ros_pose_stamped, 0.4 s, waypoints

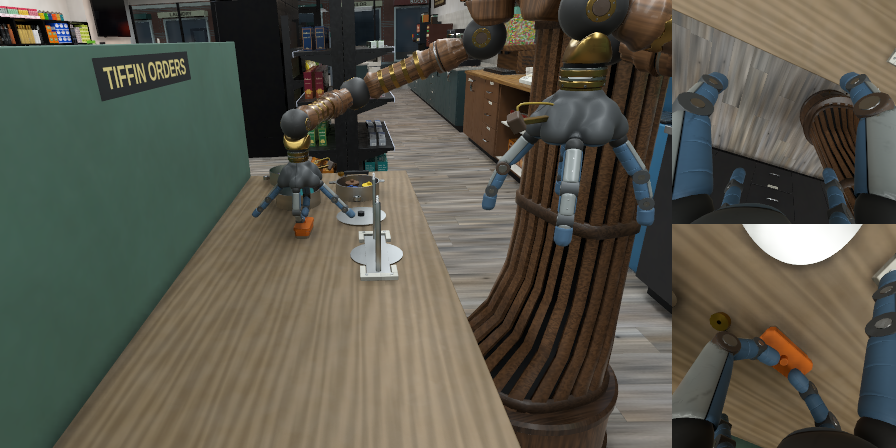R 695 -142 46, 0 0 -100, 36 93 0, 24, tips 0 -21 163, 145 0 158, 0 22 163, -146 0 157. L 377 539 278, 0 0 -100, 79 -61 0, 195, tips 0 110 179, 110 0 179, 0 -110 179, -110 0 179. Base. Camera 863 1109 537, -19 -91 -38, -97 23 -5
right_pose: {position: {x: 0.6954, y: -0.1420, z: 0.0460}, orientation: {x: -0.181, y: -0.983, z: -0.002, w: 0.002}}
right_gripper: {position: 0.0240}
right_thumb: {thumb_x: 0.0000, thumb_y: -0.0213, thumb_z: 0.1629}
right_index: {index_x: 0.1451, index_y: 0.0003, index_z: 0.1585}
right_middle: {middle_x: -0.0004, middle_y: 0.0222, middle_z: 0.1628}
right_ring: {ring_x: -0.1462, ring_y: -0.0002, ring_z: 0.1574}
left_pose: {position: {x: 0.3774, y: 0.5386, z: 0.2777}, orientation: {x: 0.896, y: 0.443, z: -0.001, w: 0.000}}
left_gripper: {position: 0.1954}
left_thumb: {thumb_x: 0.0000, thumb_y: 0.1097, thumb_z: 0.1788}
left_index: {index_x: 0.1098, index_y: 0.0000, index_z: 0.1788}
left_middle: {middle_x: 0.0000, middle_y: -0.1098, middle_z: 0.1788}
left_ring: {ring_x: -0.1098, ring_y: 0.0000, ring_z: 0.1788}
base: {forward: 0.0000, left: 0.0000, turn_left: 0.000}

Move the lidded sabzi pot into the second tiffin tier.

right_pose: {position: {x: 0.6956, y: -0.1425, z: 0.0362}, orientation: {x: -0.179, y: -0.984, z: 0.001, w: 0.002}}
right_gripper: {position: 0.0242}
right_thumb: {thumb_x: 0.0000, thumb_y: -0.0215, thumb_z: 0.1630}
right_index: {index_x: 0.1460, index_y: 0.0003, index_z: 0.1579}
right_middle: {middle_x: -0.0004, middle_y: 0.0219, middle_z: 0.1631}
right_ring: {ring_x: -0.1456, ring_y: -0.0002, ring_z: 0.1572}
left_pose: {position: {x: 0.3774, y: 0.5386, z: 0.2777}, orientation: {x: 0.900, y: 0.436, z: -0.003, w: 0.000}}
base: {forward: 0.0000, left: 0.0002, turn_left: 0.000}
